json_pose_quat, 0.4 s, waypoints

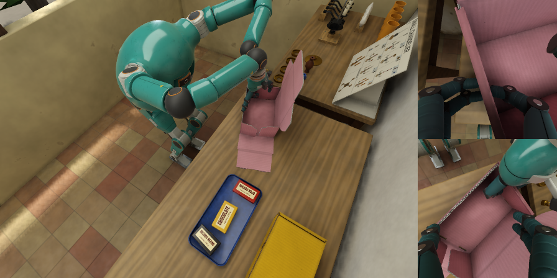R 529 36 111, 6 28 -96, 34 90 28, 126, tips 0 -89 138, 12 53 149, -12 54 149. L 502 123 26, 36 -4 -93, -1 -100 4, 9, tips 0 11 129, 12 -18 131, -12 -11 131. Base. Camera 715 -604 785, -32 43 -84, 85 52 -6
{"right": {"position": [0.529, 0.036, 0.111], "rotation": [0.006, 0.174, 0.974, 0.144], "gripper": 0.126, "thumb": [0.000, -0.089, 0.138], "index": [0.012, 0.053, 0.149], "middle": [-0.012, 0.054, 0.149]}, "left": {"position": [0.502, 0.123, 0.026], "rotation": [0.021, 0.983, -0.001, 0.181], "gripper": 0.009, "thumb": [0.000, 0.011, 0.129], "index": [0.012, -0.018, 0.131], "middle": [-0.012, -0.011, 0.131]}, "base": [0.000, 0.000, 0.000]}

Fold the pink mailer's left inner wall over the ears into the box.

{"right": {"position": [0.539, 0.046, 0.091], "rotation": [0.008, 0.140, 0.974, 0.181], "thumb": [0.000, -0.053, 0.147], "index": [0.012, 0.068, 0.146], "middle": [-0.012, 0.068, 0.146]}, "left": {"position": [0.503, 0.117, 0.024], "rotation": [0.025, 0.983, -0.007, 0.179], "gripper": 0.000, "thumb": [0.000, 0.007, 0.126], "index": [0.012, -0.003, 0.124], "middle": [-0.012, -0.005, 0.128]}}
